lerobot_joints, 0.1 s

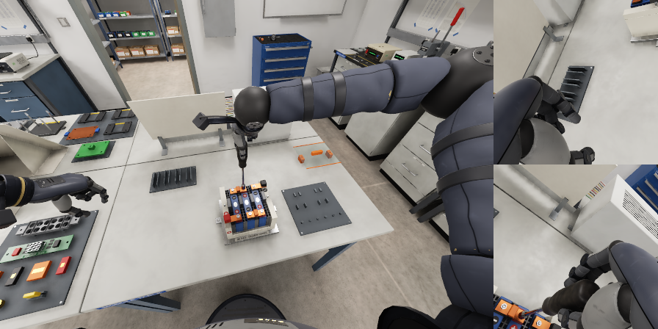R joints 109 22 -104 109 69 -73 84, 519 -10 308, -3 -3 -100, 99 13 -3, 23, tips 16 27 124, 24 64 125, 6 65 125, -10 43 56, -22 42 51. L joints 110 105 -112 122 97 -55 -21, 389 400 243, 0 0 -100, -82 58 0, 19, tips 15 -23 125, 16 -70 125, 6 -43 74, -10 -40 66, -21 -39 59. Torso joints 865. Base. Camera 128 -4 675, 67 -4 -74, -5 -100 0
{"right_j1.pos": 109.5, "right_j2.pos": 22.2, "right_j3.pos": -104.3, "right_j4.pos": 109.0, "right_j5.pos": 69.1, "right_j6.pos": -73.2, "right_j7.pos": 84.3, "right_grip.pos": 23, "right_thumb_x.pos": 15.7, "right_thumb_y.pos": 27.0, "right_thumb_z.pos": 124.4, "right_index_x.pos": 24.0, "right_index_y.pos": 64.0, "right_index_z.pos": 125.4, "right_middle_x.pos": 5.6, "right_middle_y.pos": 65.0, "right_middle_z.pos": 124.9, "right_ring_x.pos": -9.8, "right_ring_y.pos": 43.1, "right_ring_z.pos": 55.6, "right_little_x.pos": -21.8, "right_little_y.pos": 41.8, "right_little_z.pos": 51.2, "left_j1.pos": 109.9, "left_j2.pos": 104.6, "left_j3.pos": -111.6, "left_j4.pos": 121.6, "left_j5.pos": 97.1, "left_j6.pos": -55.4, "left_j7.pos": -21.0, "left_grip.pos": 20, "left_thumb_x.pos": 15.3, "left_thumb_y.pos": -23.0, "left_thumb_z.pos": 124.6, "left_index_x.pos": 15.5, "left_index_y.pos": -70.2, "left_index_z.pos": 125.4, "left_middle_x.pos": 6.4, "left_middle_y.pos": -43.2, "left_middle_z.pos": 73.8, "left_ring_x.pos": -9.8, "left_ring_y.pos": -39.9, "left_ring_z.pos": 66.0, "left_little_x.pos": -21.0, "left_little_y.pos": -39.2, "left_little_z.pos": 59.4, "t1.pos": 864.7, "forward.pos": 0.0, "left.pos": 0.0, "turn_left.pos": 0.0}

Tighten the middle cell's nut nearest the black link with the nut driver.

{"right_j1.pos": 109.4, "right_j2.pos": 22.9, "right_j3.pos": -104.6, "right_j4.pos": 111.4, "right_j5.pos": 66.7, "right_j6.pos": -73.2, "right_j7.pos": 86.7, "right_grip.pos": 7, "right_thumb_x.pos": 15.6, "right_thumb_y.pos": 49.5, "right_thumb_z.pos": 116.9, "right_index_x.pos": 22.8, "right_index_y.pos": 55.6, "right_index_z.pos": 123.2, "right_middle_x.pos": 5.6, "right_middle_y.pos": 54.5, "right_middle_z.pos": 120.9, "right_ring_x.pos": -9.9, "right_ring_y.pos": 43.3, "right_ring_z.pos": 55.4, "right_little_x.pos": -21.1, "right_little_y.pos": 40.9, "right_little_z.pos": 51.8, "left_j1.pos": 109.9, "left_j2.pos": 104.5, "left_j3.pos": -111.6, "left_j4.pos": 121.7, "left_j5.pos": 97.0, "left_j6.pos": -55.4, "left_j7.pos": -20.9, "left_grip.pos": 19, "left_thumb_x.pos": 15.7, "left_thumb_y.pos": -23.3, "left_thumb_z.pos": 124.6, "left_index_x.pos": 15.4, "left_index_y.pos": -69.9, "left_index_z.pos": 125.4, "left_middle_x.pos": 6.4, "left_middle_y.pos": -43.7, "left_middle_z.pos": 73.9, "left_ring_x.pos": -9.9, "left_ring_y.pos": -39.8, "left_ring_z.pos": 66.0, "left_little_x.pos": -20.7, "left_little_y.pos": -39.2, "left_little_z.pos": 59.4, "t1.pos": 864.8, "forward.pos": 0.1, "left.pos": 0.0, "turn_left.pos": 0.0}
